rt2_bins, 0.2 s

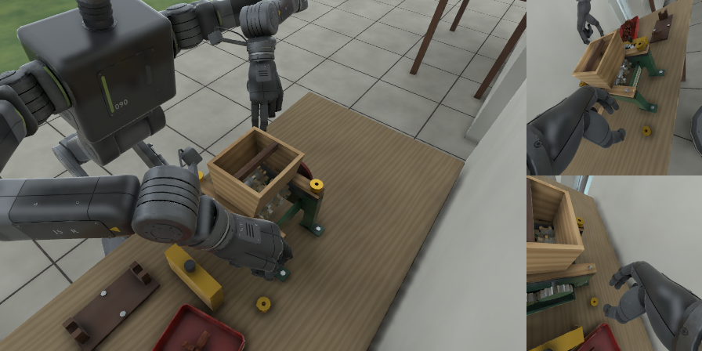R 628 -152 955, -1 0 -100, 70 71 -1, 38, tips 15 20 124, 24 73 126, 7 74 125, -10 40 66, -21 40 59. L 391 147 942, 1 0 -100, -72 70 0, 38, tips 16 -20 124, 23 -74 125, 6 -73 125, -10 -40 66, -22 -39 59. Base. Camera 781 -344 1455, -39 53 -76, 78 62 3

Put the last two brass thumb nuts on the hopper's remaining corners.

0 139 127 103 129 128 157 154 128 128 128 128 128 128 128 128 128 128 128 128 128 128 128 120 129 101 127 130 137 154 128 128 128 128 128 128 128 128 128 128 128 128 128 128 128 128 128 128
